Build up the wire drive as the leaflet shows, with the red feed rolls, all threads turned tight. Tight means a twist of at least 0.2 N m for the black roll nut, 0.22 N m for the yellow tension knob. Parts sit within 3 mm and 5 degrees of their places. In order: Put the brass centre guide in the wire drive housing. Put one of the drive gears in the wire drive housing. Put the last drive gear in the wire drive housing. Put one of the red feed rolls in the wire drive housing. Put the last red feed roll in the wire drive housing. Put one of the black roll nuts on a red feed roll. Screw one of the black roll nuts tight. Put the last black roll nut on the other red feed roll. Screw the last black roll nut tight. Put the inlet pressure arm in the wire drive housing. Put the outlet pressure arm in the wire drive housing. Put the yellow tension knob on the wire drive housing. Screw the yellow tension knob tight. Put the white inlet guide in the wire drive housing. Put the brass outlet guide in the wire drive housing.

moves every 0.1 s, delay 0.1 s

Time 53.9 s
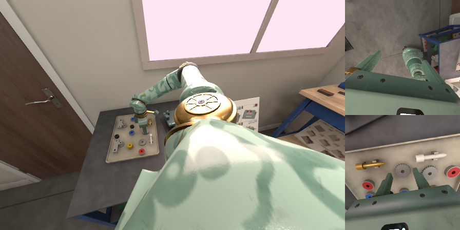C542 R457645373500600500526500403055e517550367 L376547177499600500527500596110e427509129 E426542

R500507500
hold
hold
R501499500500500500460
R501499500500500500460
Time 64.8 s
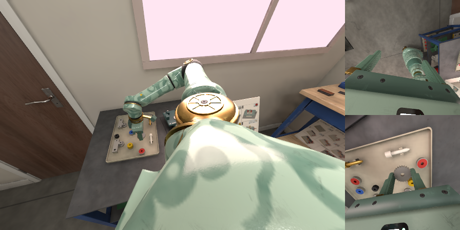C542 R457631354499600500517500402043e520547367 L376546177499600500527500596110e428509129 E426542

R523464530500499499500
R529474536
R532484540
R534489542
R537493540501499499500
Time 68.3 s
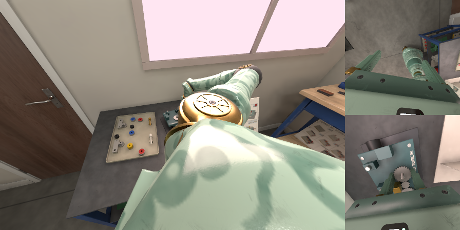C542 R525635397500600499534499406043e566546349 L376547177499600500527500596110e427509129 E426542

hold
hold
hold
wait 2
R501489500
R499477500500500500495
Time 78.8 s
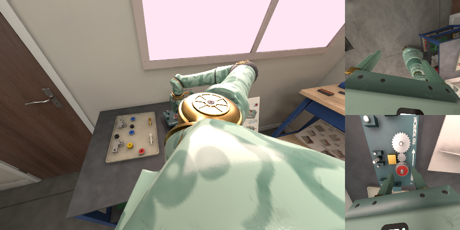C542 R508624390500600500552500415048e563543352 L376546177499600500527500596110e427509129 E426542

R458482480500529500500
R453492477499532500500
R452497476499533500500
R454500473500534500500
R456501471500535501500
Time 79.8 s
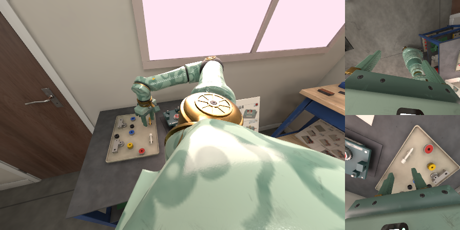C542 R467618361500600500443500418048e536544365 L377546177499600500527500596110e428509129 E426542

R486517452499533501500e468499506
R489524457499529500500e464500504
R490530465500524500500e464502503
R495530479499514500500e474505501
R498525492499506501500
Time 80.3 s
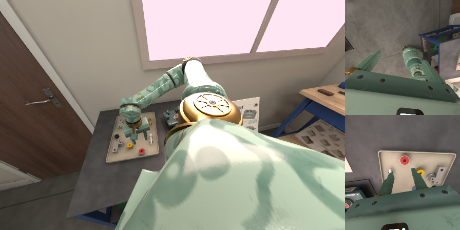C542 R459629339500600500408500460048e518544367 L376546177499600500527500596110e427509129 E426542

R500514498
R501505500
hold
hold
R501508500
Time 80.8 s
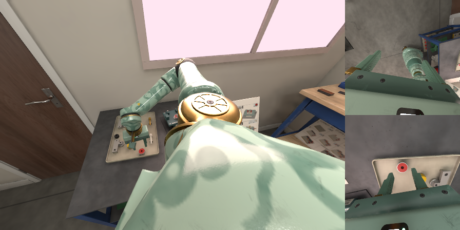C542 R458636337499600499406499465048e514546367 L376546177499600500527500596110e428509129 E426542

R501517500500500499500
R501522499
R500523500
R500519500
R500514500
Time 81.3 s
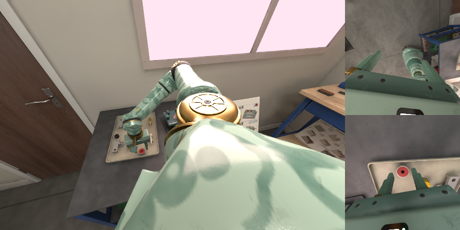C542 R458644337501600500406500465048e510549367 L376546177499600500527500596110e428509129 E426542

hold
R501502499
hold
hold
R500499500500500500460
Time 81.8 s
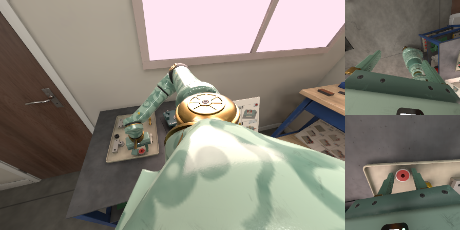C542 R458648336500600500406500465048e508550366 L376546177499600500527500596110e428509129 E426542

R500499500500500500460
R500499500500500500464
hold
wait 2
R500488500
R500475501
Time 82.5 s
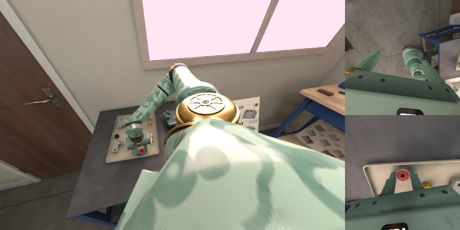C542 R458648336500600500406500465036e508550366 L376546177499600500527500596110e428509129 E426542

R502461502
R504453505501498500500
R508452516501493500500
R513457528500488499500
R518468536500484499500
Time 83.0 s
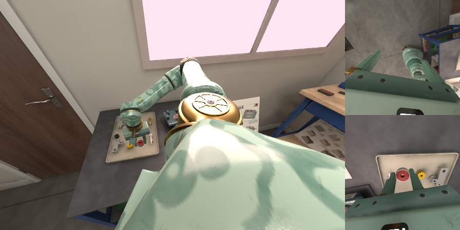C542 R460628340500600500408500461036e520545367 L376546177499600500527500596110e428509129 E426542

R520478541501482500500
R521486543501481500500
R521490544501481499500
R522493544501481499500e524503491
R522495543500482500500e521505492
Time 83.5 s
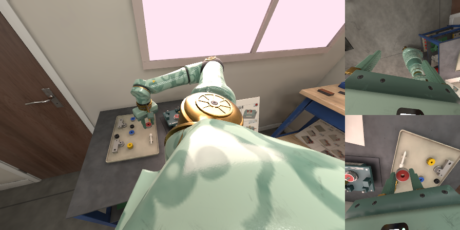C542 R470617360500600500425500434036e539544364 L376546177499600500527500596110e427509129 E426542

R523496540500481500500e520504492
R526495538501481499500
R529496533501481499500
R532497529501481500500
R535497525501481500500
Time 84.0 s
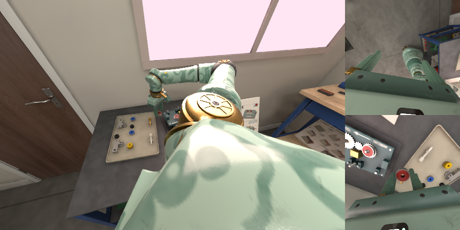C542 R483615380500600500452500412036e550545360 L376546177499600500527500596110e428509129 E426542

R538498522501482500500
R541499518500482500500e524499485
R544500515500481499500e525499483
R545501512500481499500
R545503512500481499500
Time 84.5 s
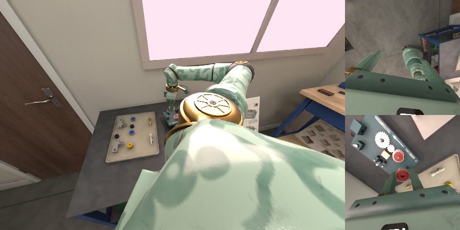C542 R503614391500600500484500401036e562544352 L376546177499600500527500596110e428509129 E426542

R545508511500482500500
R542513510500483500500e515501487
R529519507501488500500
R514521504501494500500
R505514501
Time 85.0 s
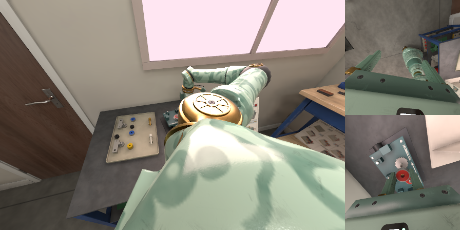C542 R524621397500600500514500401036e570544346 L376547177499600500527500596110e427509129 E426542

hold
hold
hold
R500505500
R500512501
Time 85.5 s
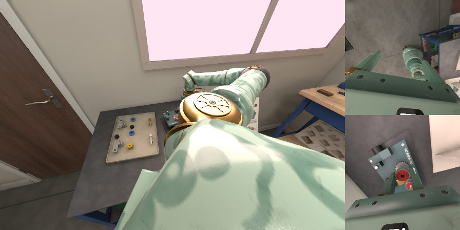C542 R525625397500600500516500401036e570545346 L376547177499600500527500596110e427509129 E426542

R499515501
R500515500
R500513499
R500510500e498507501
R500505500
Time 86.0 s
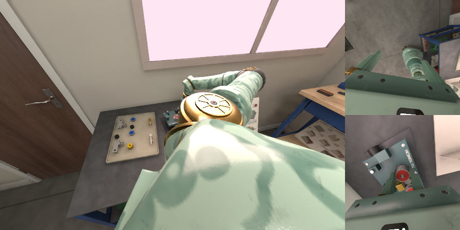C542 R525632397500600500516500401036e568547347 L376547177499600500527500596110e427509129 E426542

hold
R500500500500500500500
hold
R500500500500500500510
R500500500500500500509
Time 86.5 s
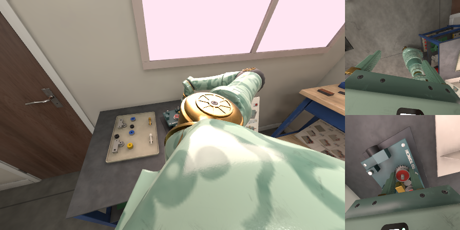C542 R525632397500600500516500401036e568548347 L376546177499600500527500596110e427509129 E426542

hold
hold
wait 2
R501489500
R499478499500499500500
R489470497500497500500
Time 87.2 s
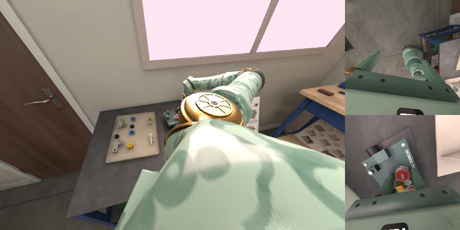C542 R525631397500600500516500401045e569547347 L376546177499600500527500596110e428509129 E426542

R476468496500493500492e495491505
R462477494499489500500e486495512
R453488493499487500500e477498519
R448496493500486499500e473500521
R447499492500486500508
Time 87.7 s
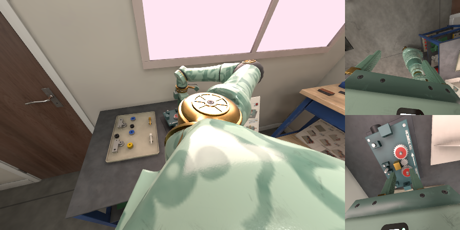C542 R511618395500600500530500405037e564542351 L377546177499600500526500596110e428509129 E426542

R448502492500486500500
R449504492500486500500
R448505492500485500492
R448504492500485501500
R448504492500486501500
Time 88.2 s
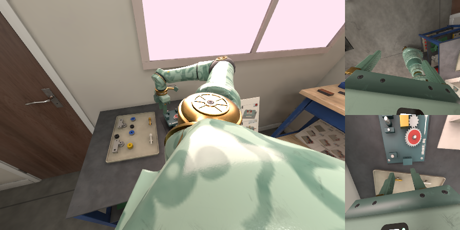C542 R483620391501600500554499416037e545543362 L376546177499600500527500596110e428509129 E426542

R449504492500486500500
R449505492500486500500
R448506492500486501500
R449508492500486501500
R450510492500486501500e450502499
